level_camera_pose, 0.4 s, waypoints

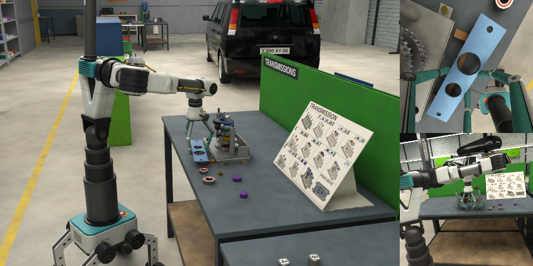R -22 633 1655, -1 100 0, -100 0 -9, 60, tips 0 -47 199, 26 18 198, -26 18 198. Base. Camera 665, 0 32 95, 100 0 0
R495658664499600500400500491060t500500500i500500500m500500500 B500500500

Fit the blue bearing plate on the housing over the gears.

R500633666500600500401500490045t500529496i497480497m503480497
